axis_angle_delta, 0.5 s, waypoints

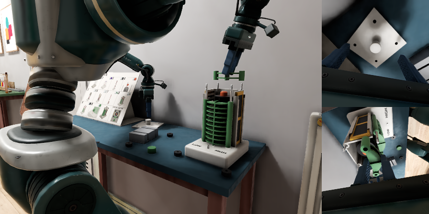R 405 -198 282, -2 31 -95, -100 -9 -1, 24. L 461 261 74, 0 0 -100, -59 -81 0, 108. Base. Camera -184 -521 285, 67 72 -18, 73 -68 0

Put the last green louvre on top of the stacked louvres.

right position: -2.3 1.9 -0.2; rotation: 0.22 0.47 0.85 0.7; gripper: 2.1
left position: 0.0 0.0 0.0
base: 0.0 0.0 0.0
